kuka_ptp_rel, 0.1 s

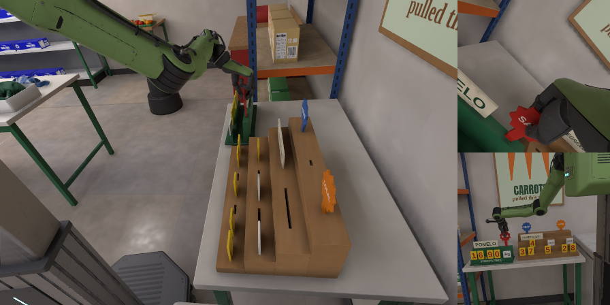R joints 13 43 72 -94 80, 397 -597 992, -18 -5 -98, -11 -99 7, 1, tips 16 38 124, 24 55 125, 7 53 125, -10 43 56. Torso joints 894. Base. Camera -407 -518 1387, 78 1 -63, -7 -99 -10

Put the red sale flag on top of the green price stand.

PTP_REL {A1 -0.25, A2 -0.04, A3 -0.01, A4 0.35, A5 0.32}
GRIP(0.0)
